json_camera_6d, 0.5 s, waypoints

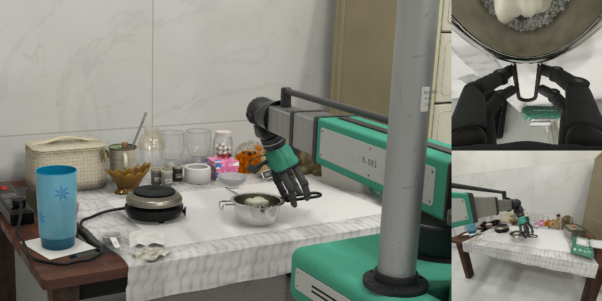R 181 118 1805, 38 87 31, -29 -21 93, 30, tips 18 -23 146, 18 23 146, -18 26 147, -18 -25 146. Camera 552, 3 -98 -21
{"arm": {"position": [0.181, 0.118, 1.805], "rotation": [-0.880, 0.443, -0.171, -0.287, -0.210, 0.935], "gripper": 0.030, "thumb": [0.018, -0.023, 0.146], "index": [0.018, 0.023, 0.146], "middle": [-0.018, 0.026, 0.147], "ring": [-0.018, -0.025, 0.146]}}

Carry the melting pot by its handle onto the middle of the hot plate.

{"arm": {"position": [0.182, 0.086, 1.798], "rotation": [-0.877, 0.451, -0.168, -0.287, -0.210, 0.935], "gripper": 0.015, "thumb": [0.018, -0.017, 0.144], "index": [0.018, 0.015, 0.144], "middle": [-0.018, 0.014, 0.144], "ring": [-0.018, -0.014, 0.143]}}
